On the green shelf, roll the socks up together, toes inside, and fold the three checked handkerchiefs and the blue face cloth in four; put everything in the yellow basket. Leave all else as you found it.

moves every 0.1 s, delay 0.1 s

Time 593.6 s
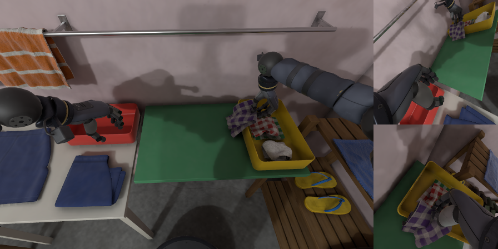C550 R573625376460592501592540497000t516544622i521558625m504558624r488553622l473555609e605562304 L445599327505600507441508420043t515482624i521424625m504424625r487424622l472421609e366544254 E500550

R503500500
R501500500
hold
hold
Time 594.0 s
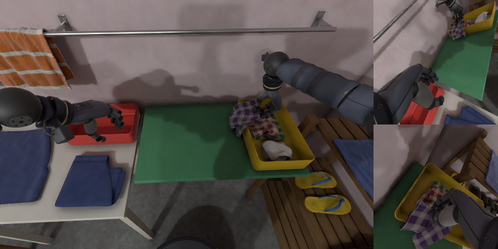C550 R575625376458591501591542497000t516544622i521558625m504558624r488553622l473555609e606562304 L445599327505600507441508420043t515482624i521424625m504424625r487424622l472421609e367544254 E500550

hold
hold
hold
hold
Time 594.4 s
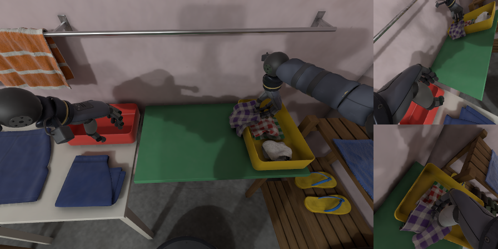C550 R576625376458591501591542497000t516544622i521558625m504558624r488553622l473555609e606562303 L445599327505600507441508420043t515482624i521424625m504424625r487424622l472421609e367544254 E500550

hold
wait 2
R497496499500500499500
R493492499500500497500
R488487499500500495500
